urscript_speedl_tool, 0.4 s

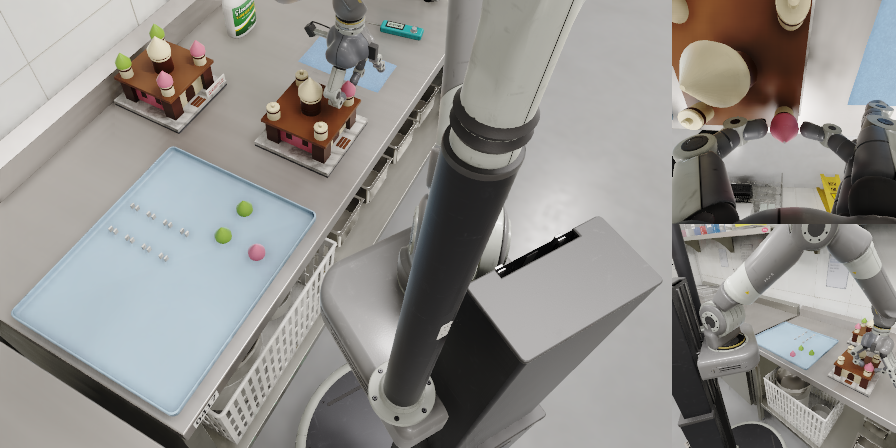R 37 911 986, 0 100 0, 49 0 87, 39, tips 0 -32 158, 30 111 168, 0 30 160, -30 110 169. Base. Camera 1031, 1 83 56, 100 -1 0

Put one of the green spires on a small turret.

speedl(in_tool([0.004, -0.019, -0.108, 0.00, 0.00, -0.05]), a=5)
rq_move(178)
set_thumb([0.000, -0.006, 0.000])
set_index([0.000, 0.013, -0.012])
set_middle([0.000, 0.006, 0.000])
set_ring([0.000, 0.020, -0.018])
set_base([0.000, 0.000, 0.000])
